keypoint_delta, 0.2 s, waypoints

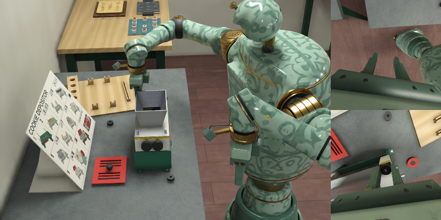R -129 959 1520, 0 100 0, 8 0 100, 26. L 175 798 882, 1 100 0, 25 0 97, 42. Base. Camera 1125, -1 56 83, 100 2 0

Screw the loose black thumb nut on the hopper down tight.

R501499501484500515514501484 L500500500501500500501500500 B500500500
